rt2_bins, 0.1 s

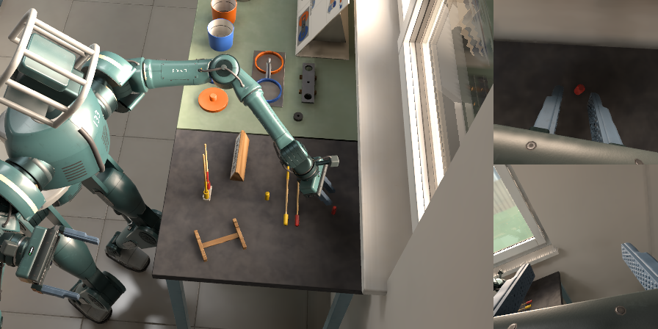R 407 -309 1260, 94 31 -11, 30 -95 -12, 110. L 705 338 877, 56 16 -81, 26 -97 0, 32. Base. Camera 947 -593 2466, -27 47 -84, 86 52 2

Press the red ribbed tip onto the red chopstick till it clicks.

0 128 128 128 128 128 128 0 128 128 128 128 128 128 182 128 128 128
